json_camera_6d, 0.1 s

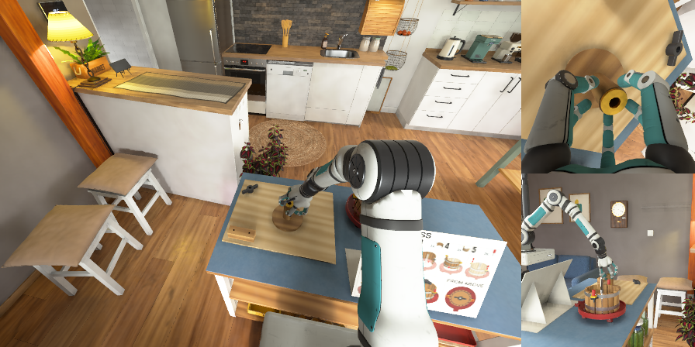R 136 147 953, -29 50 81, 41 -71 58, 57, tips 0 -36 147, 35 -11 147, 22 30 147, -22 30 147, -35 -12 147. Base. Camera 877, 0 -73 -69
{"arm": {"position": [0.136, 0.147, 0.953], "rotation": [-0.866, -0.501, 0.000, 0.408, -0.705, 0.580], "gripper": 0.057, "thumb": [0.000, -0.036, 0.147], "index": [0.035, -0.011, 0.147], "middle": [0.022, 0.030, 0.147], "ring": [-0.022, 0.030, 0.147], "little": [-0.035, -0.012, 0.147]}, "base": [0.000, 0.000, 0.000]}

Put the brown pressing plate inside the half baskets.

{"arm": {"position": [0.133, 0.151, 0.960], "rotation": [-0.865, -0.502, -0.001, 0.409, -0.707, 0.577], "gripper": 0.037, "thumb": [0.000, -0.025, 0.147], "index": [0.024, -0.007, 0.147], "middle": [0.015, 0.021, 0.147], "ring": [-0.015, 0.020, 0.147], "little": [-0.024, -0.008, 0.147]}, "base": [0.000, 0.000, 0.000]}
